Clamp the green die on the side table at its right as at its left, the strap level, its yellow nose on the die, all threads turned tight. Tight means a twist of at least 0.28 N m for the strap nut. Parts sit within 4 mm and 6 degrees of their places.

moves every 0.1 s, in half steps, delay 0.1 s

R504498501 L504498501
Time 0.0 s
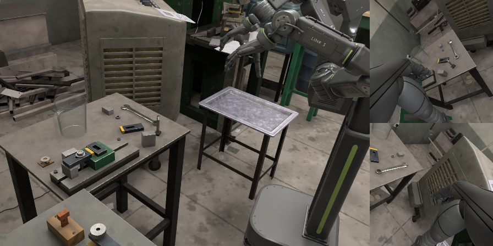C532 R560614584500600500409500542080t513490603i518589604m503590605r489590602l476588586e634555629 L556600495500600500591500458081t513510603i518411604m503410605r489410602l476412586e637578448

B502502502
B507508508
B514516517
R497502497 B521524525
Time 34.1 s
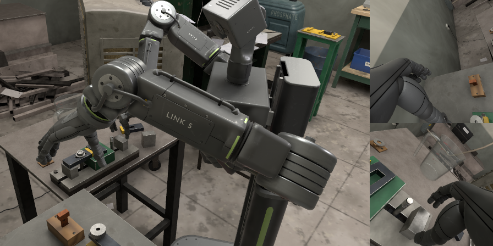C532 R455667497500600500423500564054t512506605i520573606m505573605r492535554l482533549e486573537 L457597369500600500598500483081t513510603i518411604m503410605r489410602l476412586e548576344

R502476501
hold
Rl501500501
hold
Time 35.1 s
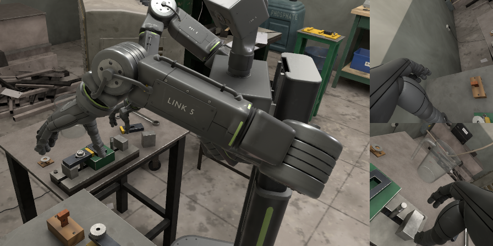C532 R455663497500600500423500564054t512506605i520573606m505573605r492534555l482533550e486568537 L457593369500600500598500483081t513510603i518411604m503410605r489410602l476412586e548571344

R511522584500524500500
R515528608500530500500e521514560
R516532624500536500500e528516570
R518534632500538500500e534520575
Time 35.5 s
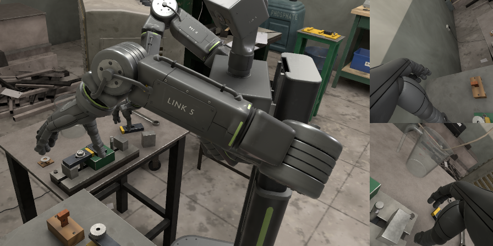C532 R456666509500600500430500572054t512506605i520573606m505573605r492534555l482533550e488570544 L457593369500600500598500483081t513510603i518411604m503410605r489410602l476412586e548571344

R518536637502540501500e539532587
R517536630502538501500e544548594
R516534620502534501500e549558594
R513536589500526500500e537556573
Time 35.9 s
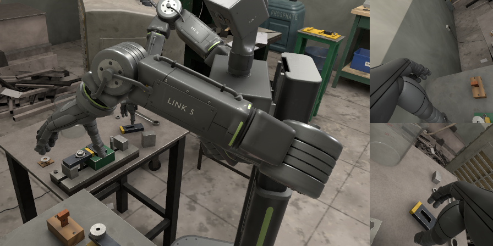C532 R459671530500600500447500585054t512506605i520573606m505573605r492534555l482533550e494575558 L457593369500600500598500483081t513510603i518411604m503410605r489410602l476412586e548571344

R508538555e517548542
R505532525502508501500
R503520508502504501500
hold
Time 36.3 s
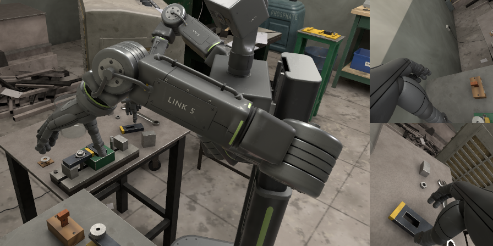C532 R460677541500600500457500590054t512506605i520573606m505573605r492534555l482533550e499583567 L457592370500600500598500483081t513510603i518411604m503410605r489410602l476412586e548571344

hold
hold
R502512501i500501500m500499500
R500526500t500504500i500497500m500497500
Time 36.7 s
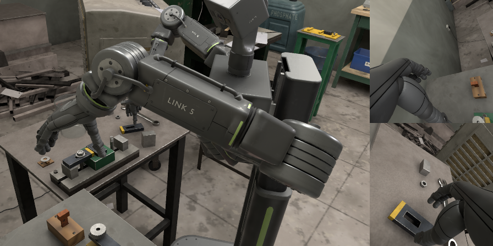C532 R460679541499600500458500591054t512506605i520573606m505573605r492534555l482533550e498584567 L457593369500600500598500483081t513510603i518411604m503410605r489410602l476412586e548571344

R500542500
R502550501
R501546503i500501500m500498500
R502540501t501509499i499497499m500495499r500500499l500500499
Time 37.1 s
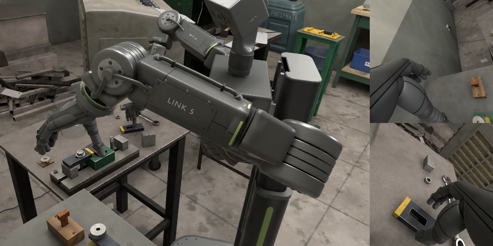C532 R460685541500600500458500591048t512509605i520570606m505570605r492534555l482533550e496587566 L457593369500600500598500483081t513510603i518411604m503410605r489410602l476412586e548571344

R502530501t500502500i500499500m500499500r500501500l500499500
R503524499t500498500i500499500m500501500r500500501
R502514501r500500501
hold
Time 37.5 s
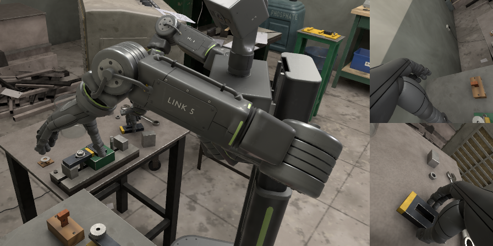C532 R460690541499600500458500591045t512511605i520569606m505568605r492534556l482532550e494592566 L457593369500600500598500483081t513510603i518411604m503410605r489410602l476412586e548571344

Rt500499500
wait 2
Rt500505500i500495500m500495500
hold
Rt500505500i500495500m500495500
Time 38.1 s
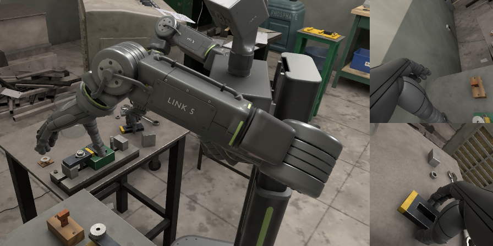C532 R460691541499600500458500591045t512510605i520568606m505568605r492534556l482532550e494593566 L457593369500600500598500483081t513510603i518411604m503410605r489410602l476412586e548571344

Rt500504500i500494500m500495500
Rt500504500i500494500m500499500
Rt500501500i500499500
Rt501507499i500497499m500497499r500500499
